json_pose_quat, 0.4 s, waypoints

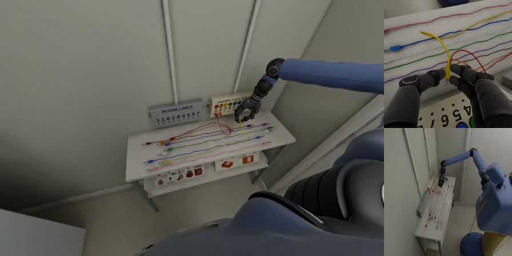R 624 -582 131, 10 22 -97, 42 87 24, 7, tips 0 -16 176, 15 13 177, -15 13 177. Base. Head -22 48. Camera 128 -40 791, 62 -25 -75, -37 -93 0
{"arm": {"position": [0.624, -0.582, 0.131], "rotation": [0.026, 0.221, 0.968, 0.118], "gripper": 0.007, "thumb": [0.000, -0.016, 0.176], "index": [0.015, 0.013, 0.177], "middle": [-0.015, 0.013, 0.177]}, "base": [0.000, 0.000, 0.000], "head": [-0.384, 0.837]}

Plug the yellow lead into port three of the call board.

{"arm": {"position": [0.633, -0.526, 0.123], "rotation": [0.032, 0.078, 0.986, 0.145], "gripper": 0.000, "thumb": [0.000, 0.002, 0.167], "index": [0.015, 0.000, 0.171], "middle": [-0.015, -0.001, 0.171]}}
